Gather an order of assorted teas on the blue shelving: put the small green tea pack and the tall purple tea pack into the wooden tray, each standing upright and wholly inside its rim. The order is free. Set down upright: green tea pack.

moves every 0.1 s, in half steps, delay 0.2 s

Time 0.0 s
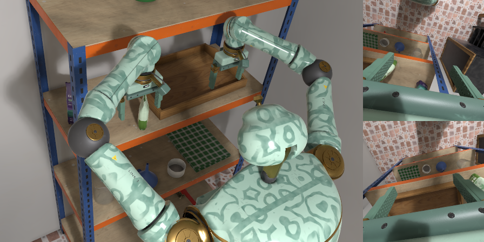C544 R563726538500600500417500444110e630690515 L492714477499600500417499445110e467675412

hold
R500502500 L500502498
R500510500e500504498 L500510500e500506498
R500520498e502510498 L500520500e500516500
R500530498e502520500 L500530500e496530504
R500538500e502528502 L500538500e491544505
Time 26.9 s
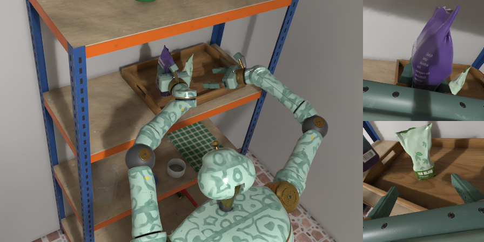C544 R557764593417543535539500592104e652755521 L510744577467510594594500533030e497748461

L504554517
L503550508
L500544502
L500536500
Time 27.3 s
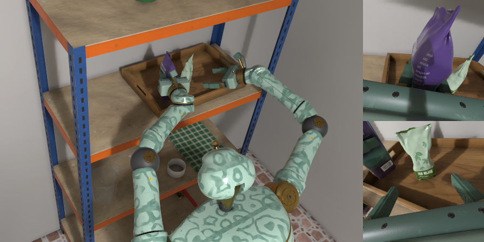C544 R558764593417543535539500592104e652755521 L512755582469510595595501531030e500755464

L498524500
L500518498
L500508498
L500502498
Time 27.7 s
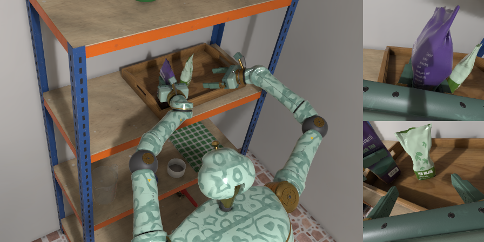C544 R558764593417543535539500592104e652755521 L512762582469510595595501531030e499758464

hold
hold
hold
L500498498500500500540
L500498498500500500540
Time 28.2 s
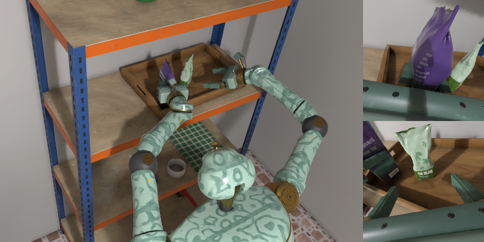C544 R558764593417543535539500592104e652755521 L512763582469510594595501531030e499758465

L500498498500500500540
L500498498500500500518
hold
hold
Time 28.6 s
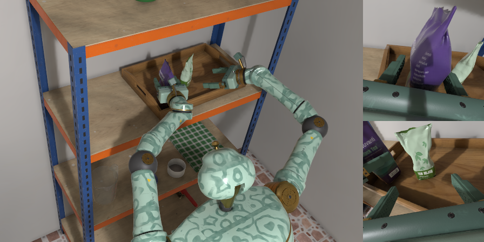C544 R558764593417543535539500592104e652755521 L512763582469510594595501531087e498758465

L500498496e498490496
L506494483
L512488463500500498500
L517482441
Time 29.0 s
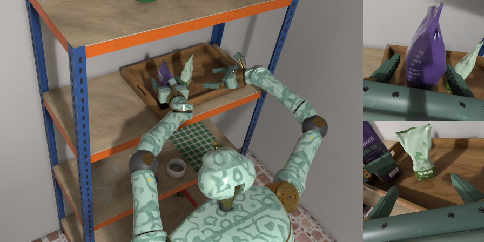C544 R558764593417543535539500592104e652755521 L512762582469510594595501531088e497757464

L520476428
L525474418
L528474415
L525476418
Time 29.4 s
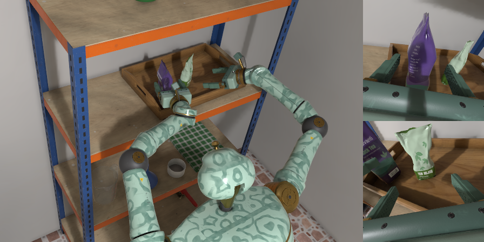C544 R557764593417543535539500592104e652755521 L516759569469510595595500531088e488751459

L522476426e478470477
L519482440e488470481
L515486453e495478487
L509490473e497490494
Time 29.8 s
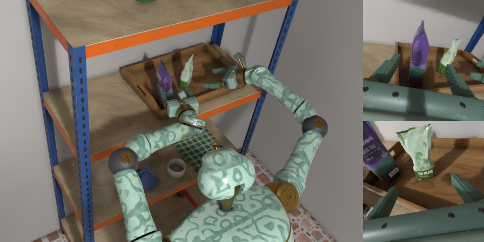C544 R557764593417543535539500592104e652756521 L521754553469510595595500531088e482745454

hold
hold
hold
hold
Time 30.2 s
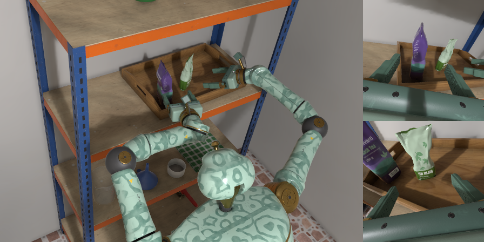C544 R558764593417543535539500592104e652755521 L523753548469510594595500531088e482743454

hold
hold
hold
hold
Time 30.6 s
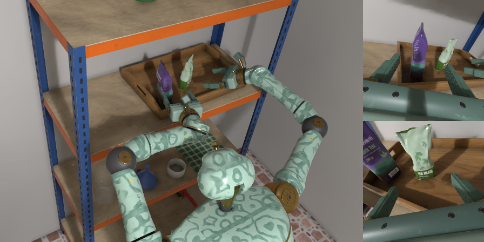C544 R558764593417543535539500592104e652755521 L523753548469511594595500531088e482743454

hold
hold
hold
hold
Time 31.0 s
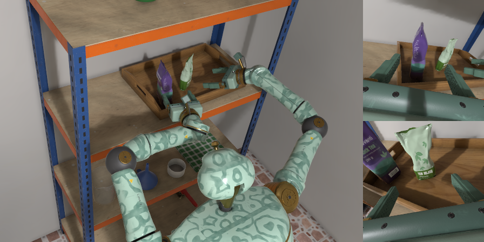C544 R558764593417543535539500592104e652755521 L523753548469511594595500531088e482743454

hold
hold
hold
hold
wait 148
done
